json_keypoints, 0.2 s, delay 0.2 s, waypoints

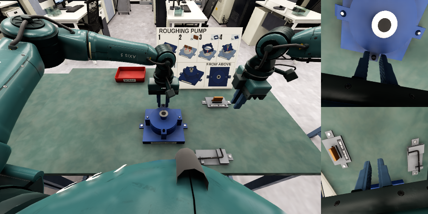R 466 -200 145, 0 0 -100, -99 -17 0, 14. L 480 66 77, -1 0 -100, -17 98 0, 22. Base. Head 10 49. Camera 106 13 487, 65 11 -75, 17 -99 0
{"right": {"points": [465.3, -199.8, 265.1, 482.4, -197.0, 145.1, 448.7, -202.8, 145.0]}, "left": {"points": [481.1, 66.7, 197.2, 476.4, 86.9, 77.2, 483.6, 46.0, 77.2]}, "base": [0.0, 0.0, 0.000], "head": [0.170, 0.852]}

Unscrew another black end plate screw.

{"right": {"points": [464.2, -199.1, 264.8, 481.4, -196.3, 144.8, 447.7, -202.1, 144.7]}, "left": {"points": [481.0, 66.7, 197.6, 486.5, 73.9, 77.5, 472.7, 59.4, 77.7]}, "base": [-0.4, -0.3, 0.000], "head": [0.175, 0.839]}
